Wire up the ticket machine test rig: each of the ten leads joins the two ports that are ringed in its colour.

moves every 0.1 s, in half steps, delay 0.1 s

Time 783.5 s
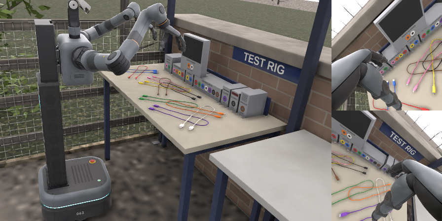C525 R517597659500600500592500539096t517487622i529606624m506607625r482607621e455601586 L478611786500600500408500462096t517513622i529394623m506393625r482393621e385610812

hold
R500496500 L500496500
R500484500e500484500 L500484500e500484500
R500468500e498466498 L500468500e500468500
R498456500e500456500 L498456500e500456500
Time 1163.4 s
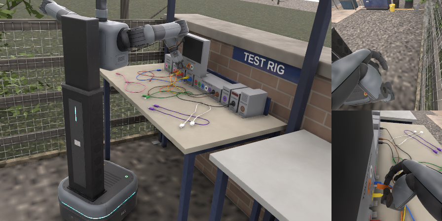C525 R545655768542587525516520403000t518534608i525555609m506545563r486543556e528577703 L356647786463588529536485592018t517478608i526429609m506456574r487459566e320566756

hold
R502502498498496502500
R504504498498490504500
R504506498498490504500
R504504498500492502500
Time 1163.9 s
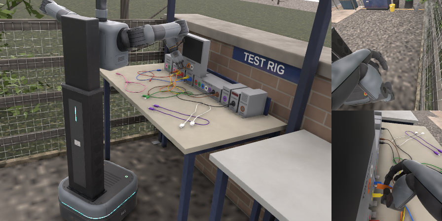C525 R545656768540588526520519404000t518534608i525555609m506545563r486543556e529577702 L356647786463588529536485592018t517478608i526429609m506456574r487459566e320566756

R506504501
R508504501
R506504503
R506504503
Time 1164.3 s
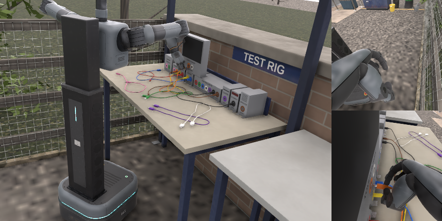C525 R547657768538588527522519404000t518534608i525555609m506545563r486543556e529577702 L356647786463588529536485592018t517478608i526429609m506456574r487459566e320566756

hold
R504500500
R504496502t502506497i500494495
R502492502t502505498i500494496
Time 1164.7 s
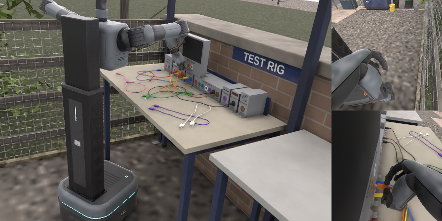C525 R547657768538588527522519404000t517534608i525555609m506545563r486543556e529578702 L356647786463588529536485592018t517478608i526429609m506456574r487459566e320566756

R502492504t502506497i499493495
R502494504t502507497i499492495
R504496502t502508496i499491494
R506498499t503509496i499490494
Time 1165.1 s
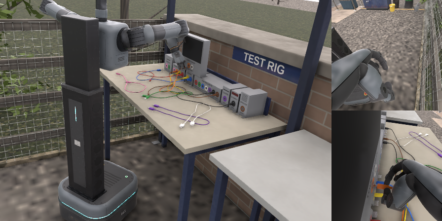C525 R547656769538588527522519404000t517534607i525556609m506545563r486543556e529577702 L356647786463588529536485592018t517478608i526429609m506456574r487459566e320566756

R506502499t503510495i499489493
R506506501
R504506504
R503502506t504510496
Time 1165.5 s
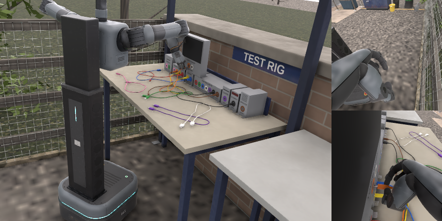C525 R547657769538588527522519404000t516535607i525555609m506545563r486543556e529578702 L356647786463588529536485592018t517478608i526429609m506456574r487459566e320566756

hold
R506498503
hold
hold
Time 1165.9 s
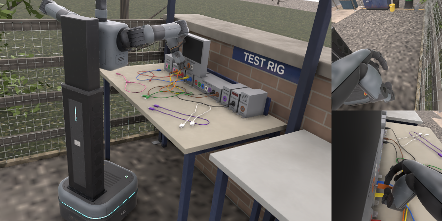C525 R547657769538588526522519404000t516535607i525555609m506545563r486543556e528578703 L356647786463588529536485592018t517478608i526429609m506456574r487459566e320566756

hold
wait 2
R508496501
R508494499
R508496503
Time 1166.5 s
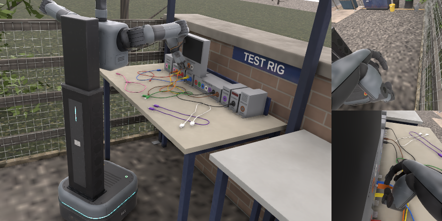C525 R547656769538588527523519404000t516535607i525555609m506545563r486543556e529577702 L356647786463588529536485592018t517478608i526429609m506456574r487459566e320566756

R505498507
R505504507
R505508507
R508506503
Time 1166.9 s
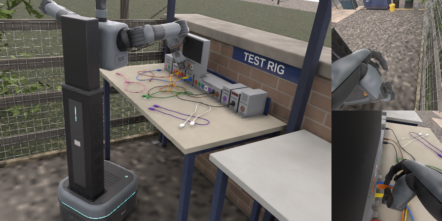C525 R547657769538588527522519404000t516535607i525555609m506545563r486543556e528578703 L356647786463588529536485592018t517478608i526429609m506456574r487459566e320566756

hold
R508498501
hold
R508498503
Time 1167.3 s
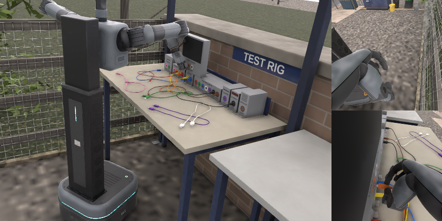C525 R547657769538588527523519404000t516535607i525555609m506545563r486543556e529578703 L356647786463588529536485592018t517478608i526429609m506456574r487459566e320566756

hold
hold
hold
hold
hold
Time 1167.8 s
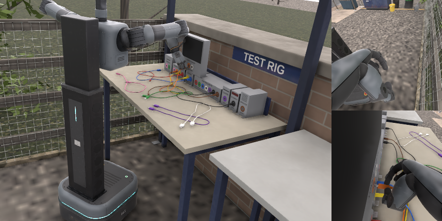C525 R547657769538588527523519404000t516535607i525555609m506545563r486543556e529578703 L356647786463588529536485592018t517478608i526429609m506456574r487459566e320566756

R502498500
R496498498
R492500495
R489500493t504508497i499490494
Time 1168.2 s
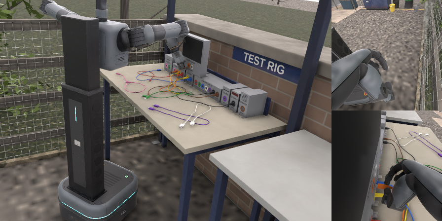C525 R547657769539588527522519404000t517535607i525555609m506545563r486543556e529577702 L356647786463588529536485592018t517478608i526429609m506456574r487459566e320566756

R489498493t503505498i499493496
R492500495t503504499i500494497
R496500500
hold
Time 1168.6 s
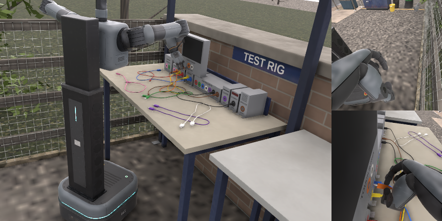C525 R545657768539588527522519404000t518534608i525555609m506545563r486543556e529577702 L356647786463588529536485592018t517478608i526429609m506456574r487459566e320566756

R500500500
hold
hold
R502494502
R501488506498498502500
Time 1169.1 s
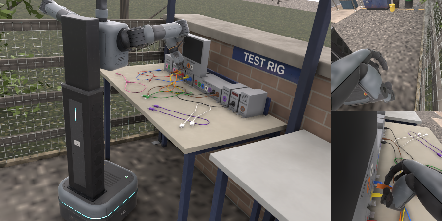C525 R545656768538588527522519404000t518534608i525555609m506545563r486543556e529577702 L356647786463588529536485592018t517478608i526429609m506456574r487459566e320566756

R501488506
R502494504500498500500
R504500502
R508502501
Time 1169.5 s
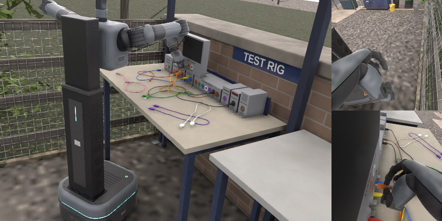C525 R546655769538589527524519405000t518534608i525555609m506545563r486543556e529576702 L356647786463588529536485592018t517478608i526429609m506456574r487459566e320566756

R508504501
R506504501
R504502502
R504500502
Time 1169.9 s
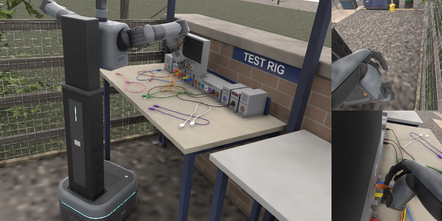C525 R547655769537589527524518405000t518534608i525555609m506545563r486543556e529577702 L356647786463588529536485592018t517478608i526429609m506456574r487459566e320566756

R504496502t501506498i499493496
R504492502t501507497i499492495
R504492504t502508496i499491494
R502492504t502509496
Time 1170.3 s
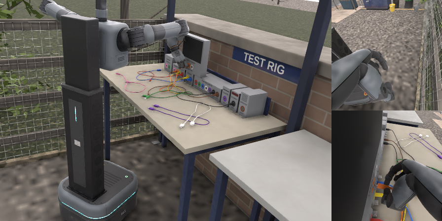C525 R547654769538589527524518405000t517535607i525555609m506545563r486543556e528576702 L356647786463588529536485592018t517478608i526429609m506456574r487459566e320566756

R504496502t503510496i499489493
R506500499
R506504499
R504506500
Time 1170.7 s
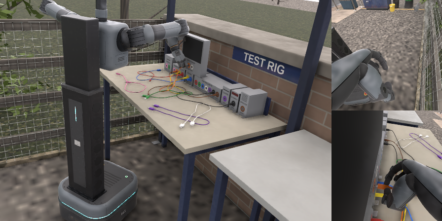C525 R547654769538589527524519405000t516535608i525555609m506545563r486543556e529576702 L356647786463588529536485592018t517478608i526429609m506456574r487459566e320566756

R504504502
R504502504
R504500504
R504498502
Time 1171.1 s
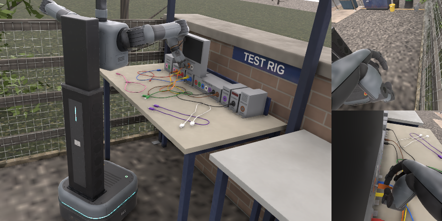C525 R547655770538589527524518405000t516535607i525555609m506545563r486543556e528577703 L356647786463588529536485592018t517478608i526429609m506456574r487459566e320566756

hold
hold
hold
hold
R504500500
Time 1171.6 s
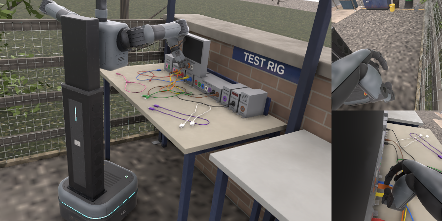C525 R547655770538589527524519405000t516535607i525555609m506545563r486543556e528577703 L356647786463588529536485592018t517478608i526429609m506456574r487459566e320566756

R506498501
R506496499
R506496501
R506498505
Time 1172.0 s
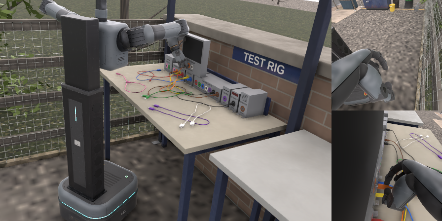C525 R548654770538589527524518405000t516535607i525555609m506545563r486543556e529576702 L356647786463588529536485592018t517478608i526429609m506456574r487459566e320566756

R505502507
R505506507
R506506505
R508504501
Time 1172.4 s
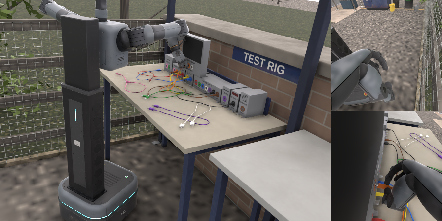C525 R548655770538589527524518405000t516535607i525555609m506545563r486543556e528577703 L356647786463588529536485592018t517478608i526429609m506456574r487459566e320566756

hold
R508498503
R508496503
hold
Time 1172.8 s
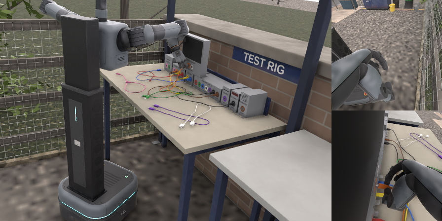C525 R548655770538589527524518405000t516535607i525555609m506545563r486543556e528577703 L356647786463588529536485592018t517478608i526429609m506456574r487459566e320566756

hold
hold
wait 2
R502498500
R496498498
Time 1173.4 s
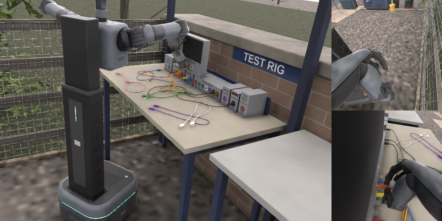C525 R548655770538589527524518405000t516535607i525555609m506545563r486543556e528577703 L356647786463588529536485592018t517478608i526429609m506456574r487459566e320566756

R492500495
R490500495
R490498495t504506498i499491494
R492498495t503504499i499494496
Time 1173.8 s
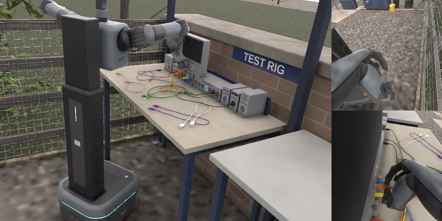C525 R546655769538589527524519405000t517535608i525555609m506545563r486543556e529576702 L356647786463588529536485592018t517478608i526429609m506456574r487459566e320566756

R494500497
hold
hold
hold
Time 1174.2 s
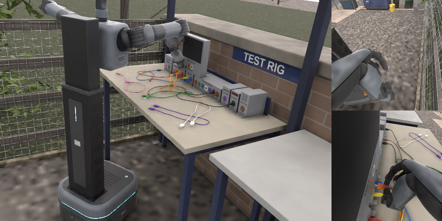C525 R545655769538589527524519405000t517534608i525555609m506545563r486543556e529576702 L356647786463588529536485592018t517478608i526429609m506456574r487459566e320566756

R502508496
R505518494500498502500
R507518495
R506512497
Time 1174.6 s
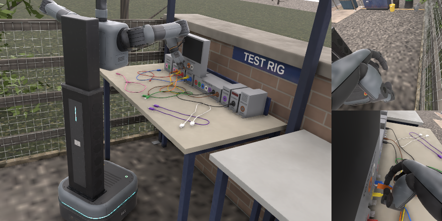C525 R546657768537589527524519405000t517534608i525555609m506545563r486543556e529577702 L356647786463588529536485592018t517478608i526429609m506456574r487459566e320566756

R506508499
R506506501
R506504501
R506504501
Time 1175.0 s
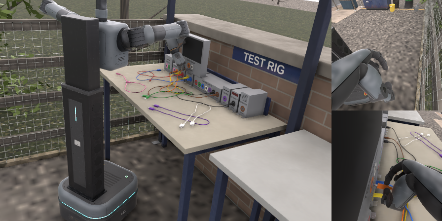C525 R547659768537589527524519405000t517534608i525555609m506545563r486543556e529578702 L356647786463588529536485592018t517478608i526429609m506456574r487459566e320566756

hold
R504498502
R504494502t502506497
R502492504t502507497i499492495
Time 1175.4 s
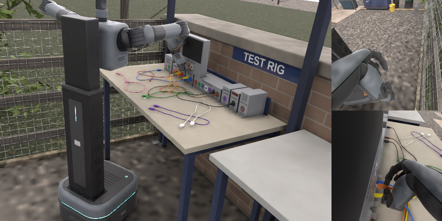C525 R548659768537589527524519405000t517534608i525555609m506545563r486543556e529578702 L356647786463588529536485592018t517478608i526429609m506456574r487459566e320566756

R502492504t503508496i499491494
R504494504t503509496i499490493
R504496502t503510496i499489493
R506500501i499489492
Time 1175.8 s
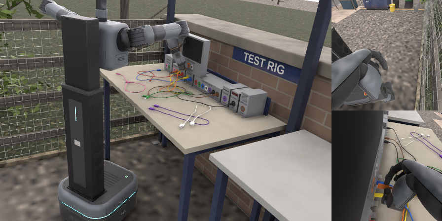C525 R548658768537589527524519405000t517535608i525555609m506545563r486543556e529578702 L356647786463588529536485592018t517478608i526429609m506456574r487459566e320566756

R506504499
R506506501
R506504505
hold
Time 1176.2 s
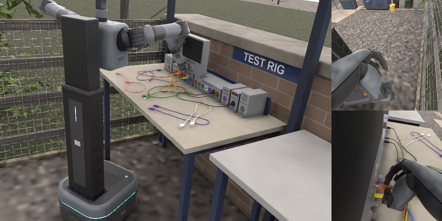C525 R548658768537589527524519405000t516535607i525555609m506545563r486543556e529578702 L356647786463588529536485592018t517478608i526429609m506456574r487459566e320566756

R506498505
hold
R508498503
hold
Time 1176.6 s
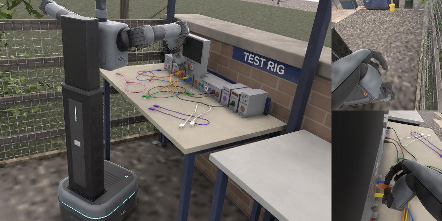C525 R548658768537589527524519405000t516535607i525555609m506545563r486543556e529578702 L356647786463588529536485592018t517478608i526429609m506456574r487459566e320566756

hold
hold
R502498500
R496498498
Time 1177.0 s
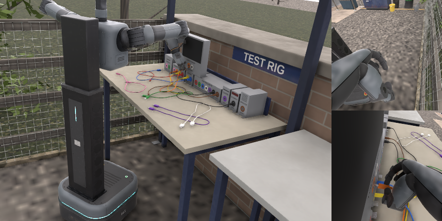C525 R548658768537589527524519405000t516535607i525555609m506545563r486543556e529578702 L356647786463588529536485592018t517478608i526429609m506456574r487459566e320566756

R492500495
R489500495t504508497i499490494
R489500495t503505498i499493495
R492500495t503504498i500494496
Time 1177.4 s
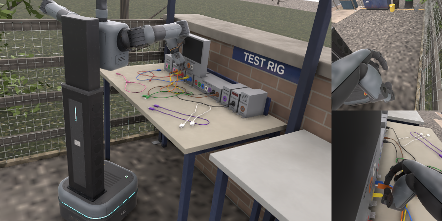C525 R546658767537589527524519405000t517535608i525555609m506545563r486543556e530578701 L356647786463588529536485592018t517478608i526429609m506456574r487459566e320566756

hold
hold
R500500500
hold
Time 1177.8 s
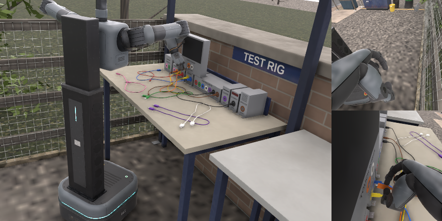C525 R546658767537589527524519405000t518534608i525555609m506545563r486543556e530578701 L356647786463588529536485592018t517478608i526429609m506456574r487459566e320566756

R496498498
R489498493
R477496487
R464494482
